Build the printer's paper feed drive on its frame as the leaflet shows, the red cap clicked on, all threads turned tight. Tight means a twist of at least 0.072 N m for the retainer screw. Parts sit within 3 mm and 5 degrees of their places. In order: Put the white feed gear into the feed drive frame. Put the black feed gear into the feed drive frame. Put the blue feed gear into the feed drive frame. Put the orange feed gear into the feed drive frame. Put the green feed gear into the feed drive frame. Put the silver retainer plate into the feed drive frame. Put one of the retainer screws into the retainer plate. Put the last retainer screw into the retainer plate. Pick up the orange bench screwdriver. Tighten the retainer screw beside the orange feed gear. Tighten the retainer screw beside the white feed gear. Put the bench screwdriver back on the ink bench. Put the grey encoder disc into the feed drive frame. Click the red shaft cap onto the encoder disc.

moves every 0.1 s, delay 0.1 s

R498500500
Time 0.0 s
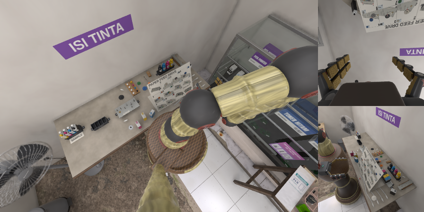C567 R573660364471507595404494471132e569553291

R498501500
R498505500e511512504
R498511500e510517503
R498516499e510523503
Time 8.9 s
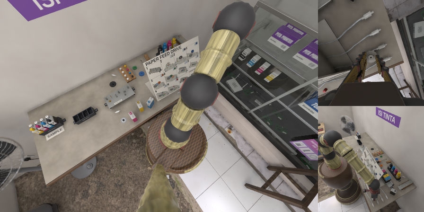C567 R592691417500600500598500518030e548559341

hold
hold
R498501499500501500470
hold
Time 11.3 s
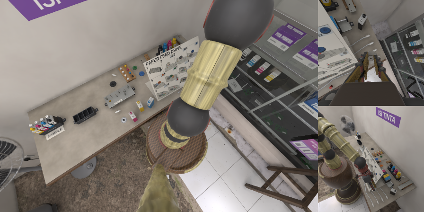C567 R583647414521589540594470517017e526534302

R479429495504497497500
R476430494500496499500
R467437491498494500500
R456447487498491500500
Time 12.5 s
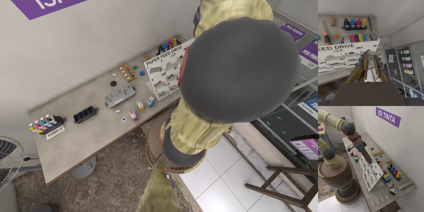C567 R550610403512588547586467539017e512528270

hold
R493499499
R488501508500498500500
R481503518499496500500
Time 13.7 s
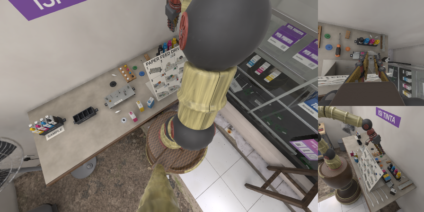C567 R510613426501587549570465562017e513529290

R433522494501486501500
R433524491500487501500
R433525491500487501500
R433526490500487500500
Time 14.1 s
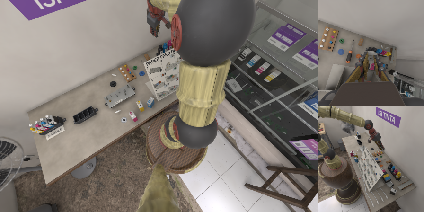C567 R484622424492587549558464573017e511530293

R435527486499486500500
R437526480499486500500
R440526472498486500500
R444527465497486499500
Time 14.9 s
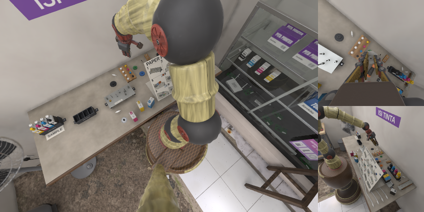C567 R441642399479590539525467591017e503532295

R457527450494487497500
R458527449494487496500
R460527447492486495500
R463527446490486492500
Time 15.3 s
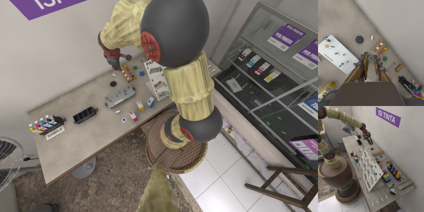C567 R424652378478594527507473596017e498534296

R468525445488486489500
R471524446486487486500
R476521451486489487500
R480518459488490488500
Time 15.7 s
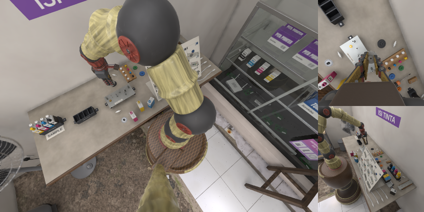C567 R413661357493599509486490598017e486537300

R486519471491493492500
R492522482495496495500
R497521492497498498500
R498516497
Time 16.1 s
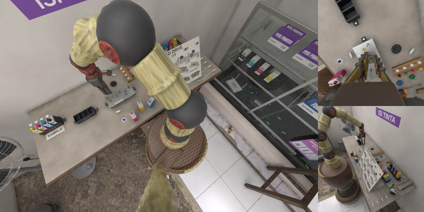C567 R410669348501600501478500598017e478540302

R498509500
hold
hold
R499501500
hold
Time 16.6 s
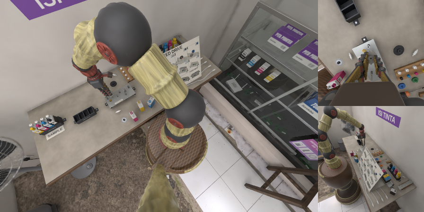C567 R410671348500600500478500598017e477541303

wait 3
R498502500
hold
R498502500
hold
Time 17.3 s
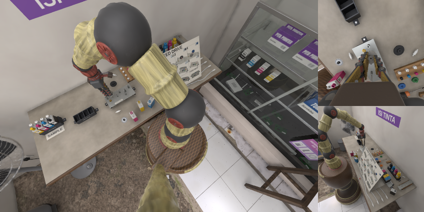C567 R410671348500600500478500598017e476541303

hold
R499504500
R499506499
R499507499
R499507499
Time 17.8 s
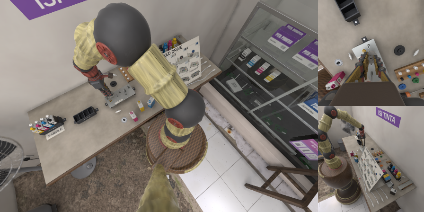C567 R410673348500600500478500598017e476542303

R499508500
R499510500
R498513500
R498515500
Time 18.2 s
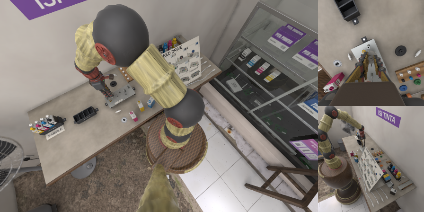C567 R410676348501600500478500598017e474543304

R498515500
R498514500
R499511500
R498509500
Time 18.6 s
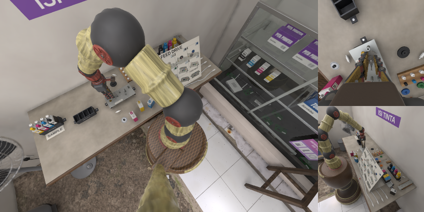C567 R410681348501600500478500598017e472545306

hold
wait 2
R499502500500500500513
hold
hold
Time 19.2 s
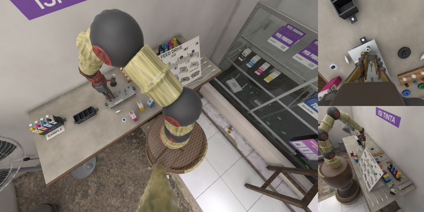C567 R410683348500600500478500598017e472545306

hold
hold
hold
hold
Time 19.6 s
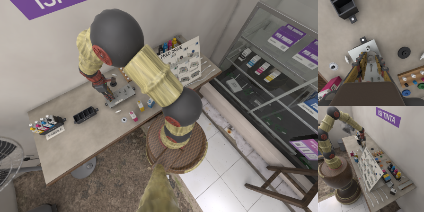C567 R410682348500600500478500598030e472545306

hold
R498492499500500500500
R498481500501500501500
R496469506504501505500
R496468513506502508500
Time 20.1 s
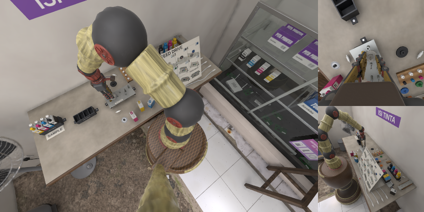C567 R410675349497600502479497598030e477542303

R492477528509504513500
R489491541512506515500
R488500551511508514500
R487501553508508510500
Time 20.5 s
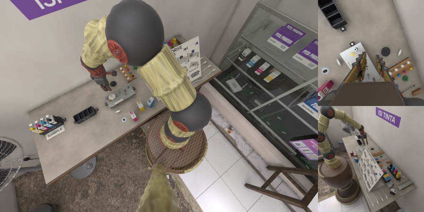C567 R406669364479596517489481597030e483540303

R489506550500507500500
R491512543492506490500
R493522530488504486500
R495529517488503487500
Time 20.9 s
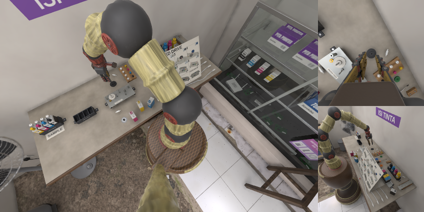C567 R403673381488599511495489599030e472547316

R499530507491502490500
R500526503494501492500
R500522500497500496500
R498517500
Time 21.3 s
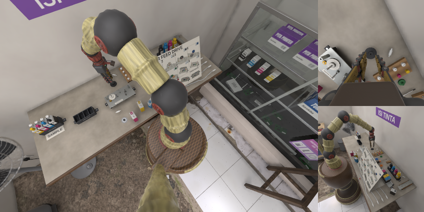C567 R404683382500600500496500600030e464556324

R498510500500500500500
hold
R499502500
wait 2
R498509500
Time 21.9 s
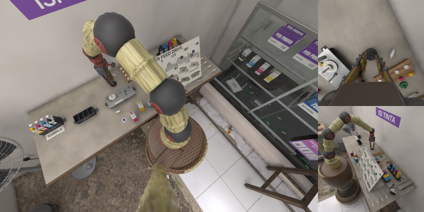C567 R403686383500600500496500600030e463557325

R498517499
R498520499
R498514500
R499508500
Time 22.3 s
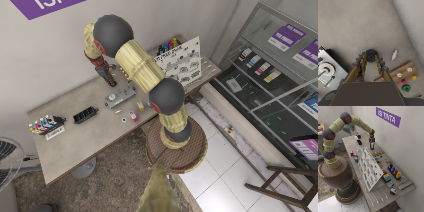C567 R403691382500600500496500600030e461560327

hold
hold
R498502500500500500470
hold
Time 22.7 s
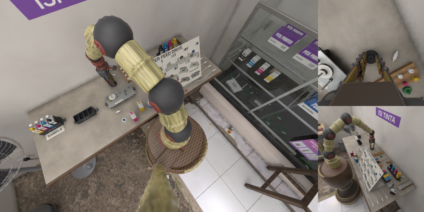C567 R403692382500600500496500600030e461560327

hold
hold
hold
R499502500
hold
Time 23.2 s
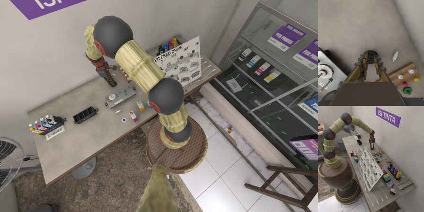C567 R403692382500600500496500600020e461560327

hold
hold
hold
hold
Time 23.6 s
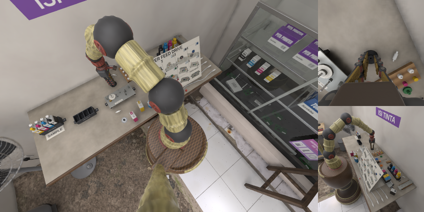C567 R403692382500600500496500600019e461560327

hold
R499491499
R500479496502499501500
R502467489507498506500
R507462481511497511500
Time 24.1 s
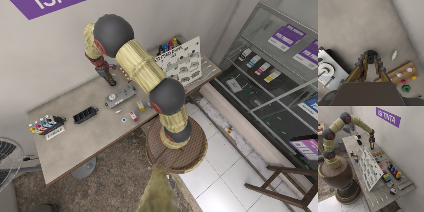C567 R404687381498600502495498600019e466554321

R510456474513496514500
R512456470512495513500
R515467463504494504500
R518482458495494493500
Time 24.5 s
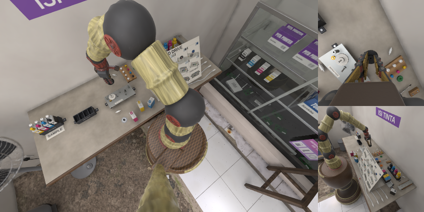C567 R408669371479596519492479597019e484539304

R517495459489494487500
R515502463488495485500
R513509469489496487500
R511514476492496490500
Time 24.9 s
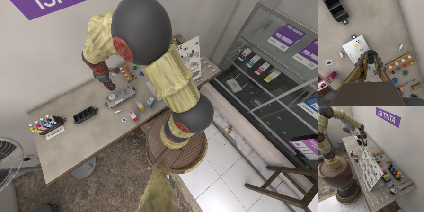C567 R416666356491599508483491598019e485537300

R506516486495498494500
R501515495
R499510499499500499500
hold
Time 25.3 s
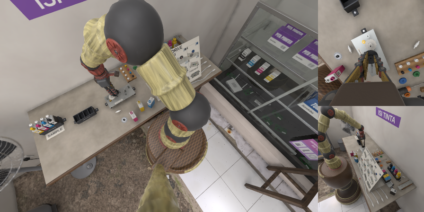C567 R419672350501600500479500598019e482539302

hold
hold
R498503501
R498505502
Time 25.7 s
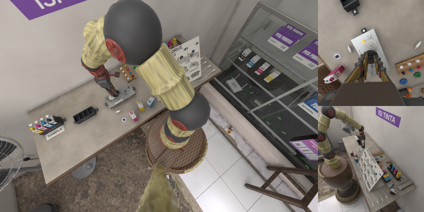C567 R419672350501600500479500598019e481539302

R498507501
R498507500
R499509500
R499512500500500501500
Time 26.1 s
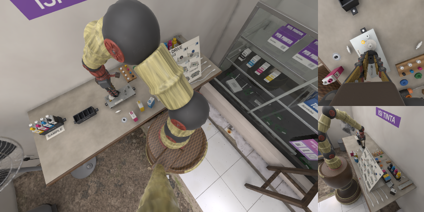C567 R419674350501600500479500598019e480540303

R499514500
R498513500
R498511500
R498509500
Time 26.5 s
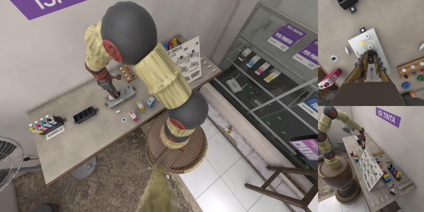C567 R419679350500600500479500598019e478542305

hold
hold
Re503495504
hold
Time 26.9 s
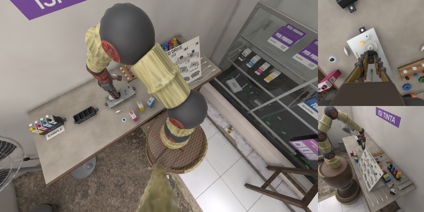C567 R419681350500600500479500598019e478542305

hold
R498501500500500499511
hold
R498501500500500500500
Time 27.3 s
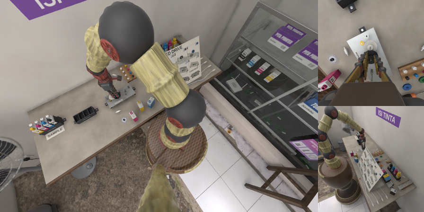C567 R419681350501600500479500598019e477542305

hold
hold
R499502500
hold
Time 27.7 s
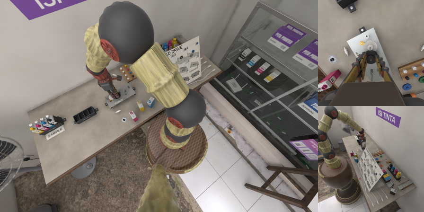C567 R419681350500600500479500598030e478542305

hold
R499491500
R499479502
R499468510503499502500
R501468521505498504500
R504478541508499507500
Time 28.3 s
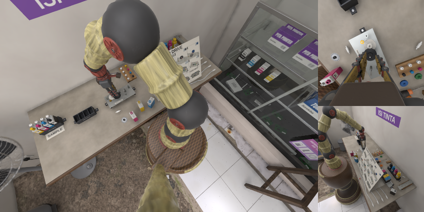C567 R420673352499600501478499598030e482539303

R507492557509501508500
R508501566510502507500
R509501566510501506500
R519501560508501504500
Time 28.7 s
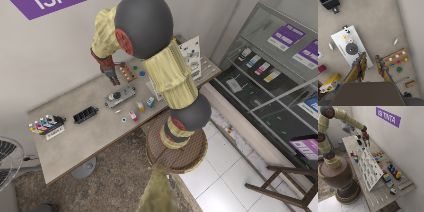C567 R422667372488599513480485597030e486538306

R531501553505502501500
R544501543502503498500
R552501535498503495500
R556504531494503493500
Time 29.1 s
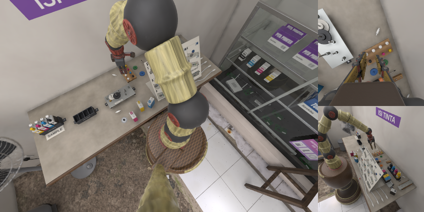C567 R437667396487597519483479596030e492539314

R553510529491502492500
R541523522490500492500
R527534514491498493500
R514539505492497494500
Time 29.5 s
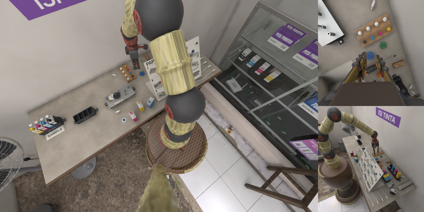C567 R454670406495599509483491598030e492542323

R506535502495497496500
R502526500498498498500
R500517500
R499509499500500500500
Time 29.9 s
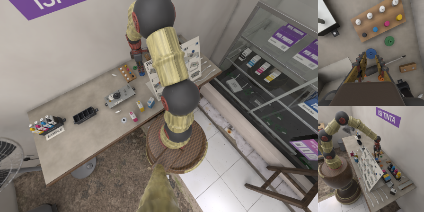C567 R459685407500600500479500598030e490550333

hold
hold
hold
R498509501
R497516501
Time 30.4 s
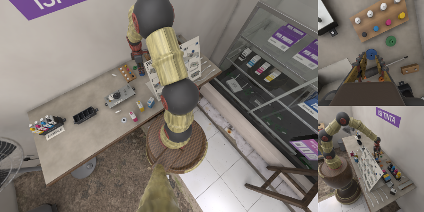C567 R459686408500600500479500598030e489551334

R497519500
R498515500
hold
hold
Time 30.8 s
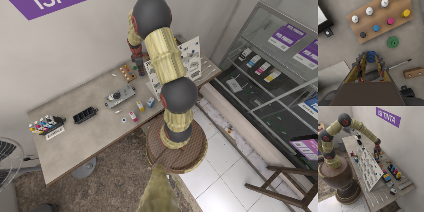C567 R459692408500600500479500598030e488553337

R498502499
hold
R498502500500500500470
hold
hold
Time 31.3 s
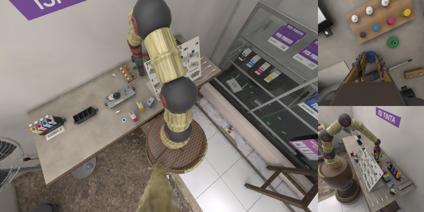C567 R459692408500600500479500598030e488553337

hold
hold
hold
hold
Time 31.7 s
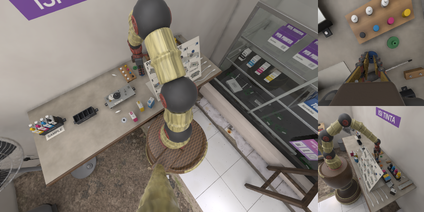C567 R459693408500600500479500598012e488554337

hold
hold
hold
hold
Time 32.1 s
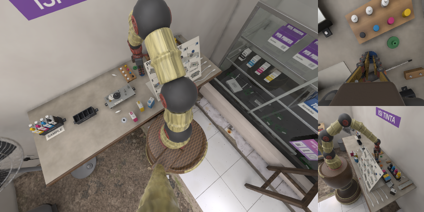C567 R459693408500600500479500598012e488554337

hold
R497490499501499500500
R494480497502498500500
R485472492507493502500
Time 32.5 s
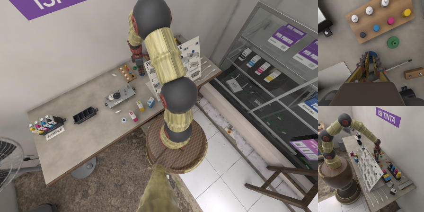C567 R459690407499600501478499597011e489551334

R475473486512489504500
R468471482517485506500
R464469480518484508500
R463469479518483508500
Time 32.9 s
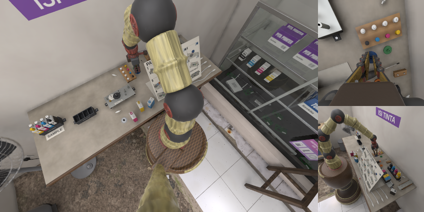C567 R449678402491598519463479590011e492542317

R463470479517483507500
R462478475513482504500
R461487470507481501500
R468496462497481494500
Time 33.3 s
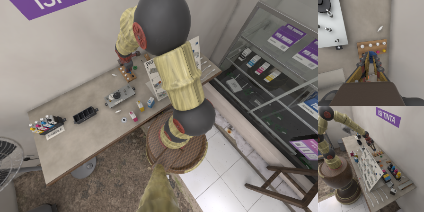C567 R434667393476590536445457572011e495537304

R476500455490481488500
R482502451486482485500
R485502451485483485500
R487503455485484487500
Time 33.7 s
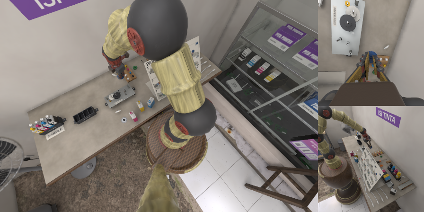C567 R426666375484597520423475559011e490536302

R489504461487486488500
R491510469490489490500
R493514477492492492500
R496516487495495496500
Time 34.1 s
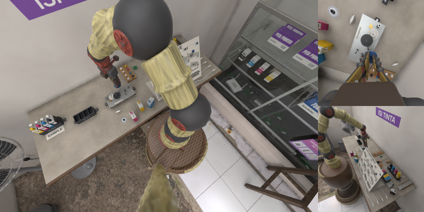C567 R423668360498600503411497545011e484538304

R498514496
R500509499
hold
hold
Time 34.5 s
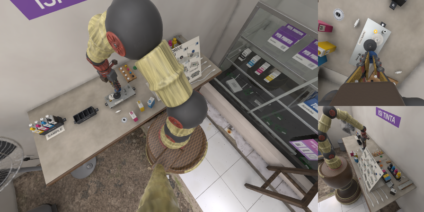C567 R423672358500600500410500543011e482539305

hold
hold
R497504500
R497506500
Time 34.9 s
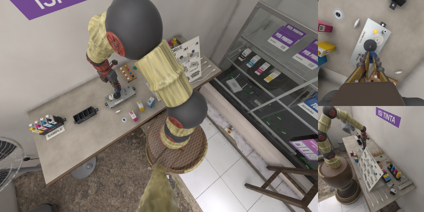C567 R422672358500600500410500543011e482539306

R498508500
R498508500
R498512500
R498514500
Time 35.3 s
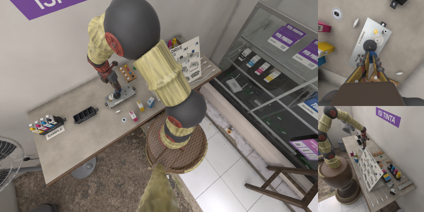C567 R422676358500600500410500543011e480541307

R498513500
R498510500
hold
hold
